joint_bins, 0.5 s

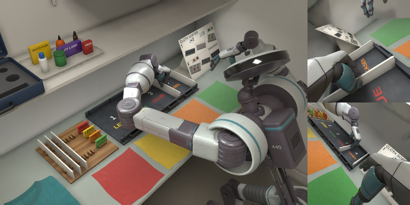R joints 31 63 35 130 82 -93 5, 522 -446 175, 0 -1 -100, 92 39 0, 119, tips 21 -14 152, 30 130 154, 6 130 155. L joints 117 15 -83 77 101 -59 -32, 792 -190 59, 1 -4 -100, -3 100 -4, 0, tips 21 -47 152, 28 -67 154, 6 -68 154. Torso joints 309. Base. Camera -192 963 1131, 53 -57 -63, -72 -69 2

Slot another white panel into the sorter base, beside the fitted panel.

128 128 128 128 128 128 128 255 128 128 128 128 128 128 128 128 128 128 128 129 128 128 127 128 0 128 128 128 128 128 128 128 128 128 128 128 128 128
